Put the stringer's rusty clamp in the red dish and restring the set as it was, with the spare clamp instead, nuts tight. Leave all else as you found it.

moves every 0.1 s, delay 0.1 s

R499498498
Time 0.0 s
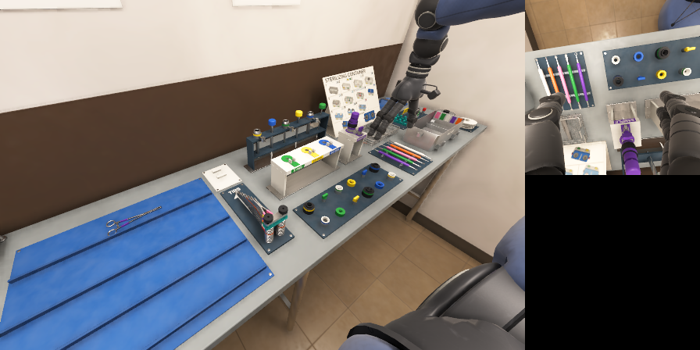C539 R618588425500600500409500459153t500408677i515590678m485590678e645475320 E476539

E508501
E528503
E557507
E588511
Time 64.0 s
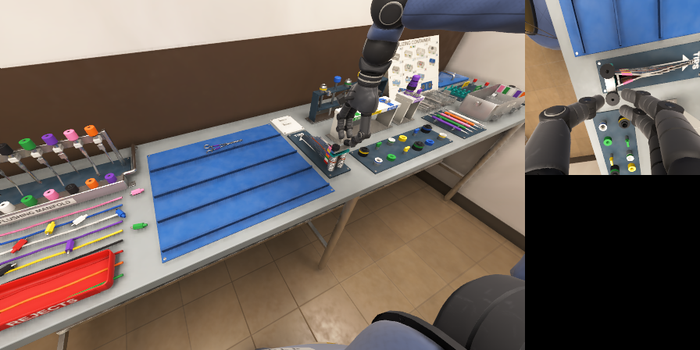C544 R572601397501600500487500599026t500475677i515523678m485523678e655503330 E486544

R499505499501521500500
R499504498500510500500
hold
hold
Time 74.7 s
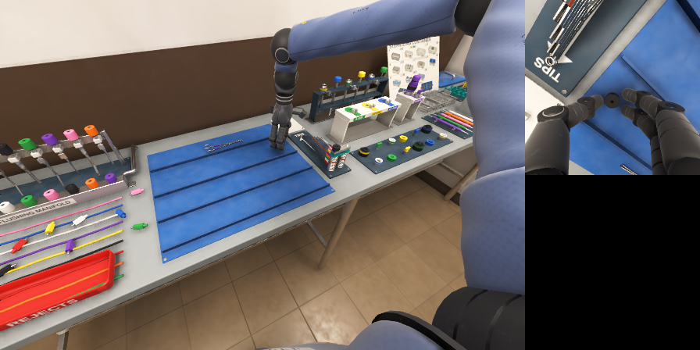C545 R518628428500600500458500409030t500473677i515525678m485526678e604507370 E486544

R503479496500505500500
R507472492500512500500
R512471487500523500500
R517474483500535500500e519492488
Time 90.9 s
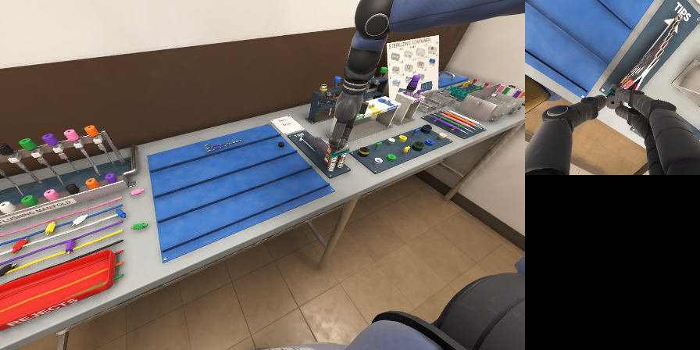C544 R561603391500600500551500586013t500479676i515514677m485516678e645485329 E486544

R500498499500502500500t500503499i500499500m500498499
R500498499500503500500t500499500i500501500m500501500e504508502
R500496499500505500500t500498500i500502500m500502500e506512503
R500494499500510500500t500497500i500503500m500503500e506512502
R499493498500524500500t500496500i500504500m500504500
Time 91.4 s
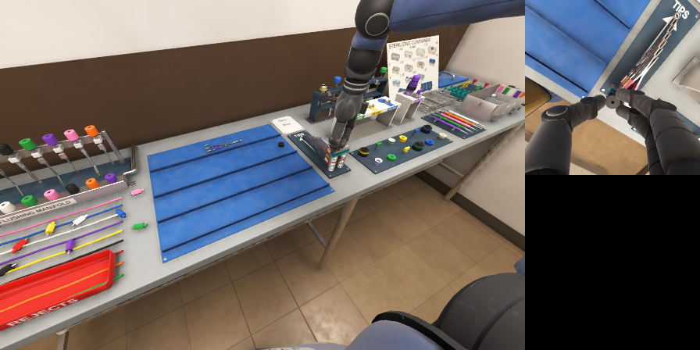C544 R561603392499600500554500584017t500477677i515515678m485517678e647488330 E486544

R499493498500539500500t500498500i500505500m500505500
R499494499500546500500t500501500i500506500m500504500e503505501
R499497499500547500500t500501500e501504502
R499498499500547500500
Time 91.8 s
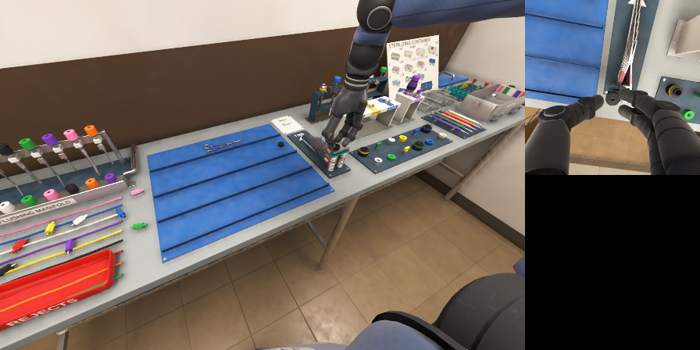C544 R561600392499600500589501545024t500474677i515520678m485522678e648490330 E486544

R499499499500547500500m500501500
R499499499500546500500i500501500e502506502
R499499498500546500500
R499498498500546500500e502505501
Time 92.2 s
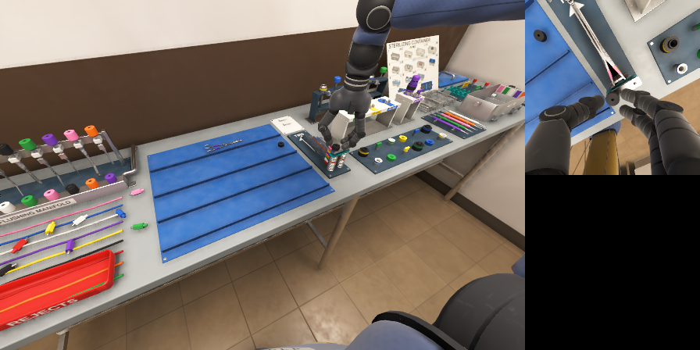C544 R561601392500600500594500467026t500475677i515523678m485523678e649493331 E486544

R499499499500545500500e500499499
R499498499500545500500e500498499
R499498498500546500500
R499499499500547501500e503506501
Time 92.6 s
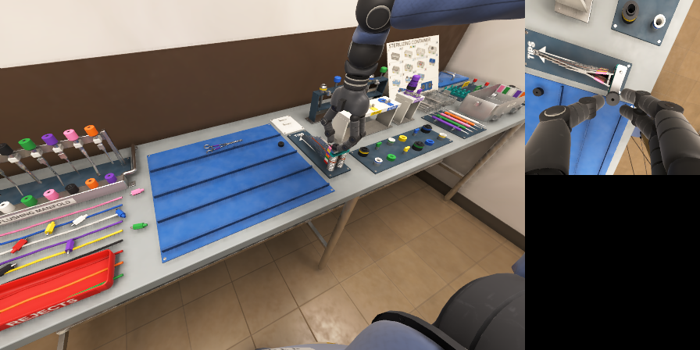C544 R561600392500600501558500418026t500475677i515523678m485523678e648492331 E486544

R499499499500547501500
R499498499500547500500
R499498498499547500500e502506502
R499498499500547500500
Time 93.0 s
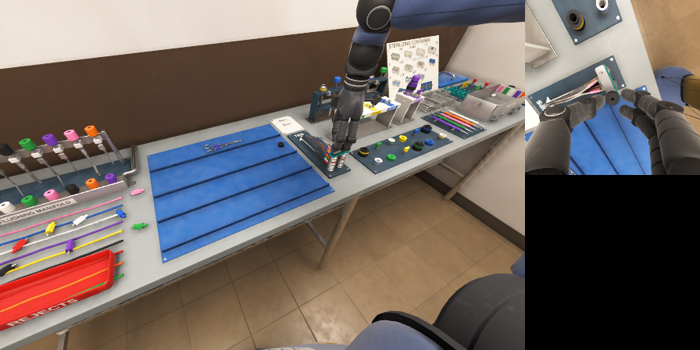C544 R561601392500600501489501401026t500475677i515523678m485523678e649494332 E486544

R499498499500547500500e502505501
R500499498500547500500
R500499499500547500500e503506501
R499499499500546501500
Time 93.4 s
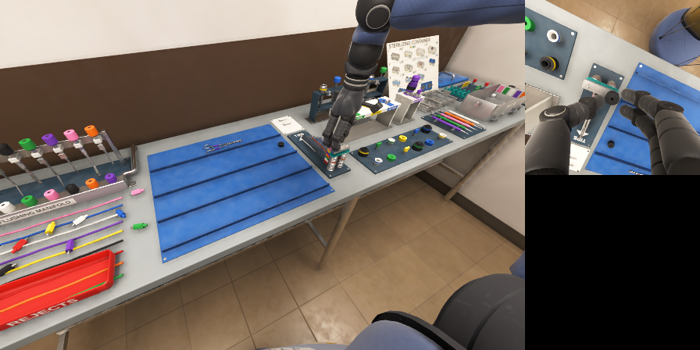C544 R561600391500600500425500433026t500475677i515523678m485523678e650496332 E486544

R498498499500546501500e502506501
R499498499500547500500
R499498499500547500500e502505501
R499499498499547500500
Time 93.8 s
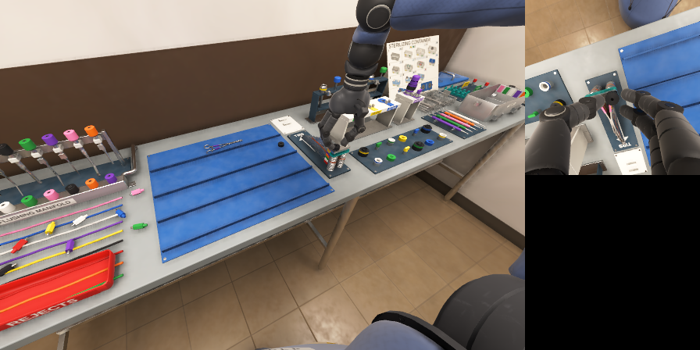C544 R561600392500600501400500500026t500475677i515523678m485523678e650497333 E486544

R499499498499547500500e502505501
R500499499500547500500
R499498499500547500500e503505500
R499498499500546500500
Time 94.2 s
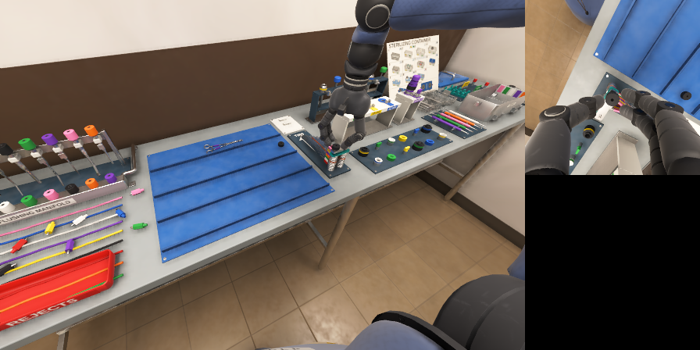C544 R561600391500600500425500566026t500475677i515523678m485523678e650499333 E486544

R499500499500546500500e503506501
R499502499500547500500
R499504498500538500500e503507501
R499505498500524500500e504506500
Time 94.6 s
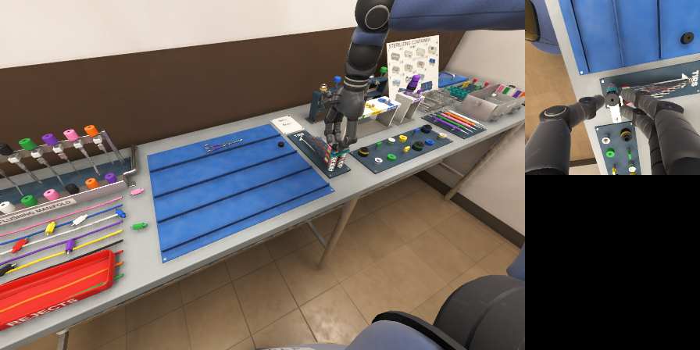C544 R561601392500600500495500600026t500475677i515523678m485523678e651501334 E486544

R499503499501512500500e503505500
hold
hold
Rt500501500i500499500
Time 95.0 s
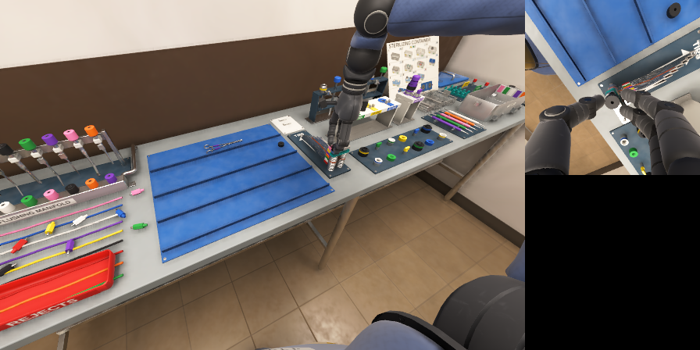C544 R561603392500600501511499599026t500475677i515523678m485523678e651502334 E486544

R500499498500499500500t500505500i500495500m500496500
R500500498499498500500
R500500499499498500500t500505500i500495500m500496500
R499499499500498500500t500499500i500495500m500495500
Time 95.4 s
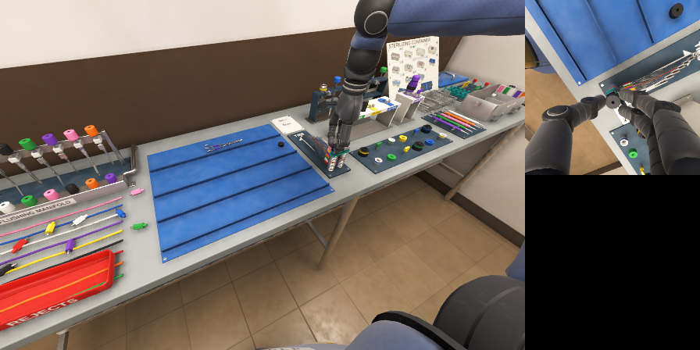C544 R561603391500600500509500600019t500478677i515519678m485520678e651502335 E486544

R499499499500498500500i500495500
R499499499500497500500i500495500m500495500
R499499499500496500500i500501500m500495500
R499499498500491500500t500502499i500499499m500499500
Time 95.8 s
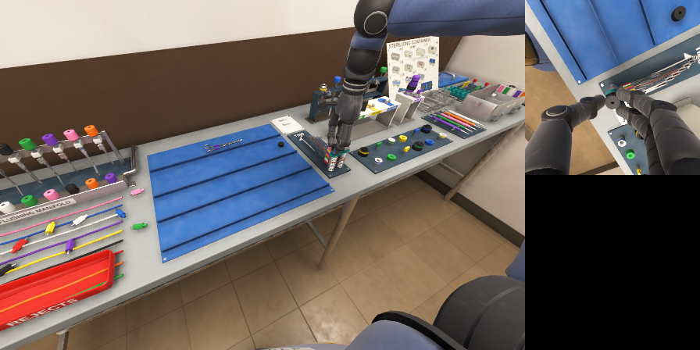C544 R561604392500600499504501600017t500477677i515516678m485516678e651502335 E486544

R499498498501477500500t500506498i500496498m500498499e502500498
R499498498501462500500t500509497i500494498m500496498
R499498499500455500500i500494498e501499499
R499498499500454500500t500508497i500494498m500495498
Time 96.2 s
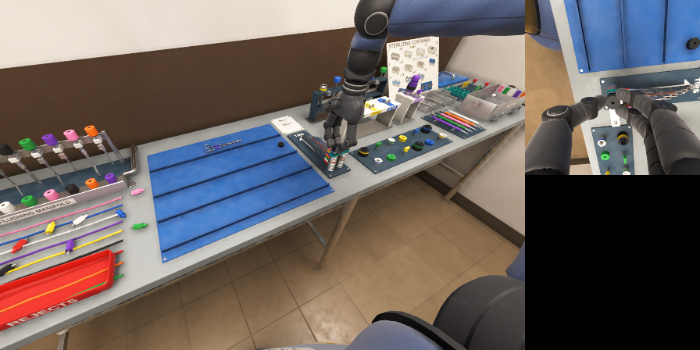C544 R561604391500600500463500593014t500479676i515515678m485515678e651501334 E486544

R499498499500454500500t500509497i500493498m500494498e500498499
R499498499500455500500t500510497
R499498499501455500500e500498498
R499498499501454500500
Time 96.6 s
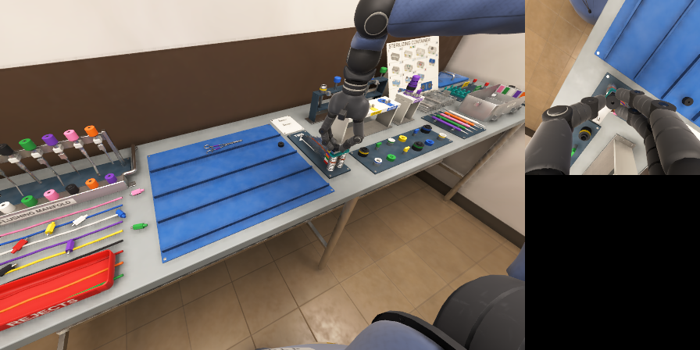C544 R561604391499600500408500539013t500479677i515514678m485515678e651499334 E486544

R499498499500454500500e500498499
R499498499500454500500
R499498499501454500500e500498499
R499498499501455500500
